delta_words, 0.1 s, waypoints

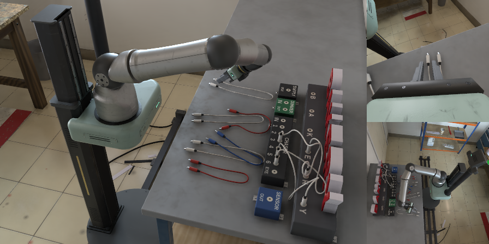R 122 891 1311, -58 70 40, 57 0 82, 21. Base. Camera 1764, -2 65 76, 100 4 0

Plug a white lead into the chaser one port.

R left 7 down 7 away 5 tipaway 0 open 4 B500501500
